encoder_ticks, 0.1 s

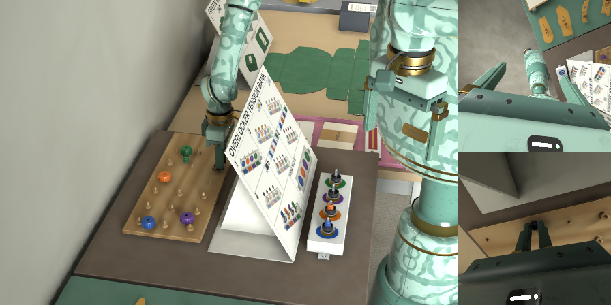R joints 16 76 -75 86 80 -38 -96, 203 -516 32, -1 0 -100, 82 58 -1, 15. L joints 115 35 -103 111 -103 102 -139, 389 134 467, 0 0 -100, 0 -100 0, 110. Torso joints 547. Base. Camera 1264 729 1080, -56 -64 -53, -75 66 -1
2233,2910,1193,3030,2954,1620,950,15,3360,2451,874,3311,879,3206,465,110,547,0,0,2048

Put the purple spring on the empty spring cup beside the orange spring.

2242,2949,1201,3086,2954,1593,985,9,3360,2451,874,3312,879,3206,465,110,547,0,0,2048
